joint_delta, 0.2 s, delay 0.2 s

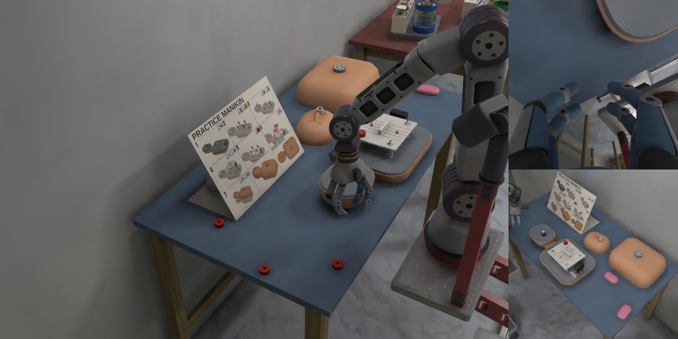R joints -21 -1 137 8 49 136, 579 131 121, -14 7 -99, -52 -85 1, 42, tips 19 -29 147, 18 29 147, -18 28 147, -18 -28 146. Torso joints 311. Base. Camera 129 1196 1108, 47 -65 -60, -83 -55 -5

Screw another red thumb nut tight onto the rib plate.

R340563482528465474499t500500500i500501500m500500500r500500500 B500500500
